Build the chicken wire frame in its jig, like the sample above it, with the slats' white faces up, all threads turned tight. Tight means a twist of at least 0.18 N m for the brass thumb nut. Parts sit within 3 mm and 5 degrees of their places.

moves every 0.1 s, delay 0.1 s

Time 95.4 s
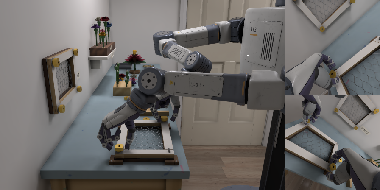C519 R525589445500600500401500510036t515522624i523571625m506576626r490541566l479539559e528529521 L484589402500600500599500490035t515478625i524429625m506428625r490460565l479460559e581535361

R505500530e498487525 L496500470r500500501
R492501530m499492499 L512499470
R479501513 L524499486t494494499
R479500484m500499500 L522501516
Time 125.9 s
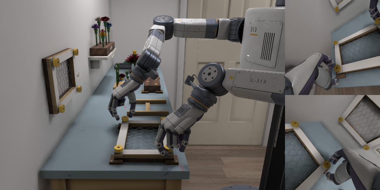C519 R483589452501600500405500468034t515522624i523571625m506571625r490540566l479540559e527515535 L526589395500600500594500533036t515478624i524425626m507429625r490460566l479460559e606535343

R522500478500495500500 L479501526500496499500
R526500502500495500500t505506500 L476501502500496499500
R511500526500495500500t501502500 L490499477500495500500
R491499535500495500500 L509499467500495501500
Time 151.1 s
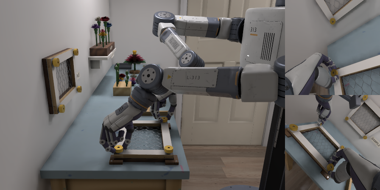C519 R522590448500600500401500484016t511530624i525561625m507561625r490540559l479540554e527511527 L485590399500600499599500516017t518471624i523440625m506438625r490460562l479460556e581532360

R500500500500507500500 L500500499501506500500t498477492i498512496m500511496r500500497l500500498
R500500500500506500500t509526490l500501498 L500499499500506500500t498476492i498513496l500500498
R500500500500498500500 L500500500500499500500t497476492r500499497l500499498
Rt510526490r499501499 Lm500511495l500499498
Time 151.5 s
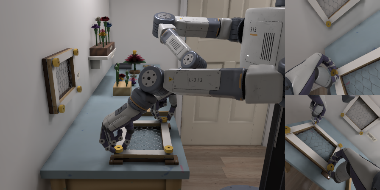C519 R523590448500600500400500492016t512530624i525561625m507562625r491541557l479541552e527512526 L485590398500600500600500507016t519471624i523440625m506439625r490460559l479460553e581532359

R500500501500499500500
R500500500 Lt496477491i498512495r499499499l500499499
Rr500502499l500501500
L500500500500502500500
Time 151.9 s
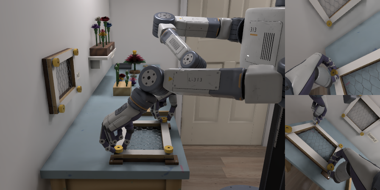C519 R523590448500600500401500489016t515530624i525561625m507562625r490542556l478541551e527511527 L485590399500600500599500511016t518471624i523440625m506439625r490459557l478458551e581532359

L500500500500508500500t495476491r500498499
L500500500500514500500
L500500500500517500500
L500500500500517500500
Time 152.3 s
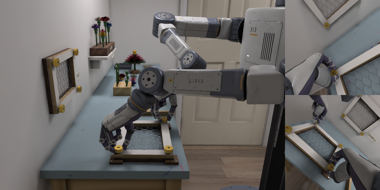C519 R523590448500600500401500489016t515530624i525561625m507562625r490543556l478542551e527511527 L485590399500600500600500497016t518471624i523441625m506439625r490457556l478458551e582532358

L500500500500513500500
L500500499500508500500t494476491i499511496
L500500499500506500500
R500500500500500500500 L500500500500498500500
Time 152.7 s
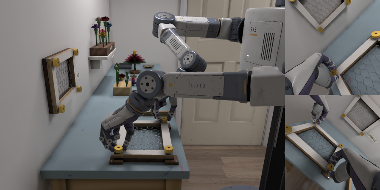C519 R523590448500600500401500489016t515530624i525561625m507562625r490543556l478542551e527511527 L485590399500600500598500480015t518471624i524441625m506439625r490457556l478458551e583532358

Lt493477491i498509496
hold
hold
hold
R500500500500505500500 L499500500500504500500
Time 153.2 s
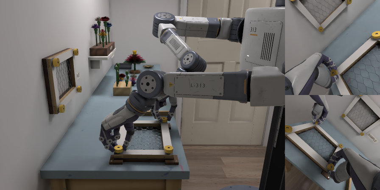C519 R523590448500600500401500489016t515530624i525561625m507562625r490543556l478542551e527511527 L485590399500600500599500483015t517471624i524442624m506439625r490457556l478458551e583532358

R500500500500509500500 L499500500500508500500t493477491i498509497
R500500500500511500500 L500500500500510500500
R500500500500512500500 L499500499500510500500
R500500500500512500500 L499500499500510500500
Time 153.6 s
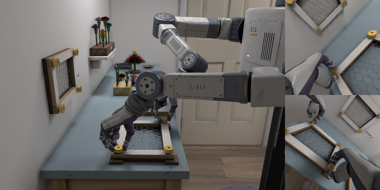C519 R523590448500600500400500501016t515530624i525561625m507562625r490543556l478542551e527513523 L485590399501600500596499473015t517471624i524442624m506439625r490457556l478458551e583533358

R500500500500511500500 L499500500500510501500
R499500501500511500500t508525490i496487495m499487494 L499500500500510501500t492476491
R500500501500511500500 L499500499500509500500
L499500499500506500500
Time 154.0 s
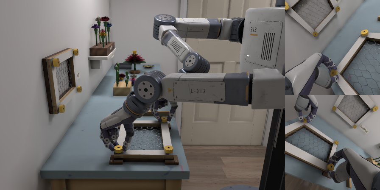C519 R523590448500600499401500517016t515530624i525562625m506562625r490543556l478542551e527514520 L485590399500600500592500460016t517471624i524442624m506439625r490457556l478458551e583534358

hold
R499500501500501499500
Lt491476491i498508497
hold
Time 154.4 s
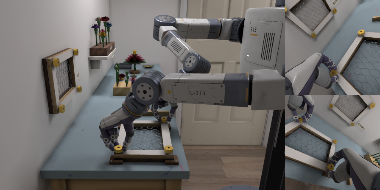C519 R523590448500600499402501521017t516530624i524562625m506562625r490543556l478542551e527514519 L485590399500600500590500457016t517471624i524442624m506439625r490457556l478458551e583534358

hold
L500500500500500500500
Lt490476491m500512494
R500500501
hold
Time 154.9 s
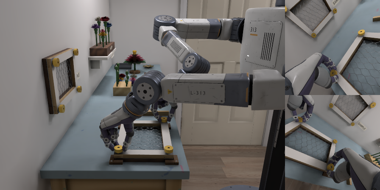C519 R523590448501600499402501520017t516530624i524562625m506562625r490543556l478542551e527514519 L486590399500600500591500458016t517471624i523442624m506438625r490457556l478458551e583534358

L500500500500500500500
hold
hold
hold
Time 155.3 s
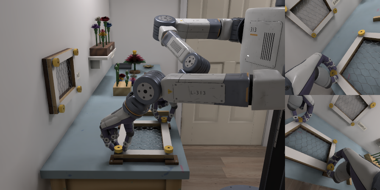C519 R523590448500600499402501521017t516530624i524562625m506562625r490543556l478542551e527514519 L486590399500600500591500458016t516471624i523442624m506438625r490457556l478458551e583534358

R500500501501506500500 Lt495484495i499505498m500509496
R500500501501511500500t506525491 Lt498495499i500502500m500503499
R500500501500512500500 Lt500501500i500499500m500499500
R500500501500511500500 Lt499503500i500497500m500497500
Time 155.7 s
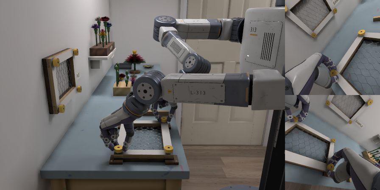C519 R523590448500600500405500532017t515530624i524562625m506562625r490543556l478542551e528515517 L485590399500600500591500458018t517472624i524441625m506437625r490457556l478458551e583534358

R500500501500508500500 Lt498505500i500494500m500495500
Lt498507500i500489500m500492500r500501502l500500503
Lr500502506l501502505
Lt499501500m501497500r500501504l500501503
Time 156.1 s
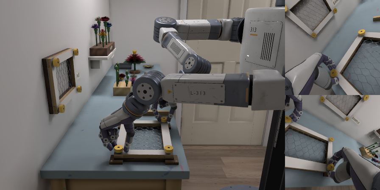C519 R523590448500600500407500538017t514530624i524561625m506562625r490543556l478542551e528516516 L485590399500600500591500458034t515479624i524431625m506429625r490458558l478459554e583534358

Lr500501506l501502505
Lr500501505
Rt509526490i498488496
Lr500500502l500500501
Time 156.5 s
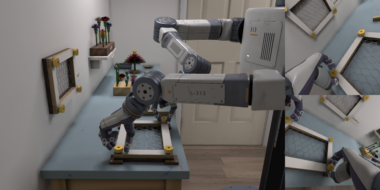C519 R523590448500600500407500538017t514530624i524561625m506562625r490543556l478542551e528516516 L485590399500600500591500458034t515478624i524429625m507429625r490460565l479461559e583534358

L500500501500501500500r500500501l500500501
hold
hold
hold
R500500501500505500500
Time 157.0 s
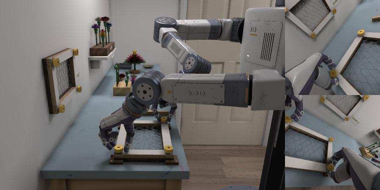C519 R523590448500600500407500538017t514530624i525561625m506562625r490543556l478542551e528516516 L485590399500600500590500457034t515478624i524429625m507429625r490460566l479461560e583534358

R500500501500509500500
R500500501500511500500
R500500501500512500500
R500500501500511500500
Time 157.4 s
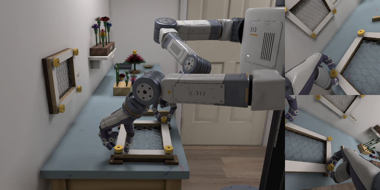C519 R523590448500600499412500548017t514530624i525561625m506562625r490543556l478542551e528517513 L485590399500600500590500457034t515478624i524429625m507429625r490460566l479461560e583534358

R500500501500510500500
hold
Rt511526490
hold
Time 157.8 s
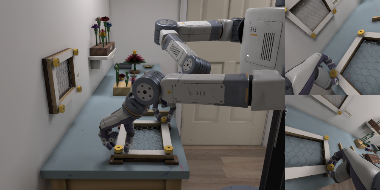C519 R523590448500600499418500557017t514530624i525561625m507562625r490543556l478542551e528518512 L485590399500600500590500457034t515478624i524429625m507429625r490460566l479461560e583534358

hold
Rt506514496i498494498m499493497 L500499500t500513500i500487500m500487500
Rt499500500i500499500m500499500
Rt500498500i500502500m500502500 L499499499i500490500
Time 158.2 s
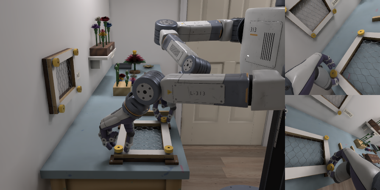C519 R523590448500600499418500557017t514529624i525561625m506563625r490543556l478542551e528518512 L485590399500600500590500457048t515484624i524422625m507422625r490460566l479461560e583534358

Rt500496500i500504500m500504500
R500500500500501500500t501491500i500511500m500511500r500499502l500499501
Rt502480500i499523500m500520500r500496504l501498505
Rt501484500i499518500m500516500r500499505l500499503
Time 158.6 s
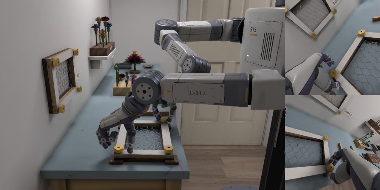C519 R523590449500600499418500558034t514522624i525570625m506571625r490542557l478541552e528518512 L485590399500600500590500457060t515491624i524416625m507416625r490460566l479461560e583534359

Rt501491500r500499503l501498503
Rr500501504l501498503
hold
Rr500501503l500500502
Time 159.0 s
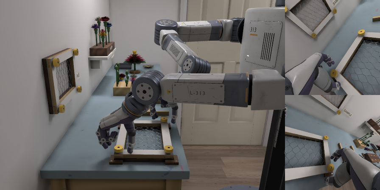C519 R523590449500600499418500558060t515509624i524585625m506584625r490541562l479539557e528518512 L485590399500600500590500457060t515491624i524416625m507416625r490460566l479461560e583534359

Rr500500502l500500502
hold
Rr500499501l500500501 L500499500
R500499500r500499501
R500498500 L500499500
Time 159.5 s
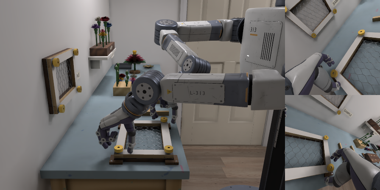C519 R523590449500600499418500558060t515509624i524585625m506584625r490541565l479538559e528518512 L485590399500600500590500457060t515491624i524416625m507416625r490460566l479461560e583534359

R500497500 L500497500
R500496500 L500495500
R500492500 L500492500
R500489500 L500489500
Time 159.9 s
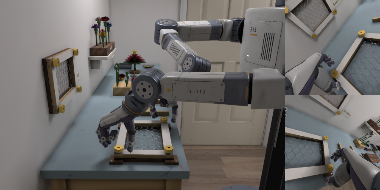C519 R523588448500600499418500558060t515509624i524585625m506584625r490540566l478538559e528517512 L485588399500600500590500457060t515491624i524416625m507416625r490460566l479461560e583533358

R503486502500498500500 L502485498
R508483506500495500500e500478506 L506482495500498500500
R514479511501491500500e500470511 L511478491500494500500
R519474514501488500500 L518474486500491500500
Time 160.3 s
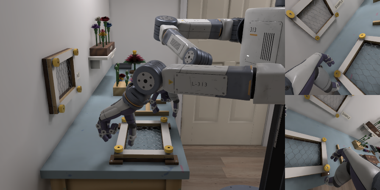C519 R525582450500600499416500553060t515509624i524585625m506584625r490540566l478538559e528509515 L487581398500600500591500459060t515491624i524416625m507416625r490460566l479461560e585530355

R520473515500487500500e502472517 L521472483500490500500
R519475514500488500500e504467516 L519476484500491500500
R515481511501490499500e504473513 L514481488500493500500
R510487508501493499500 L510487491500495499500
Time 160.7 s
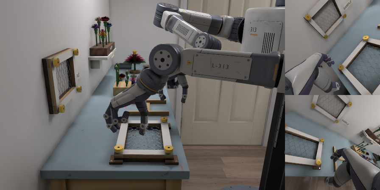C519 R533571456499600500407500537060t515509624i524585625m506584625r490540566l478538559e529497521 L495571391499600500596501472060t515491624i524416625m507416625r490460566l479461560e593524348

R505492505500496500500 L506492494500496499500
R502495502500497500500 L504496497
hold
R501499500
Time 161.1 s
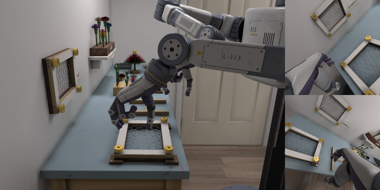C519 R535568458500600500405500531060t515509624i524585625m506584625r490540566l478538559e530495523 L498567389500600500597500477060t515491624i524416625m507416625r490460566l479461560e595523347

hold
hold
hold
hold
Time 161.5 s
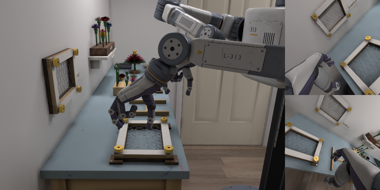C519 R535567458500600500405500531060t515509624i524585625m506584625r490540566l478538559e530495523 L498567389500600500597500476060t515491624i524416625m507416625r490460566l479461560e595523347

hold
hold
hold
hold
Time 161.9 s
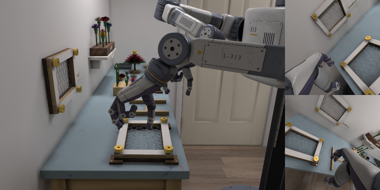C519 R535567458500600500405500531060t515509624i524585625m506584625r490540566l478538559e530495523 L498567389500600500597500476060t515491624i524416625m507416625r490460566l479461560e595523347

done
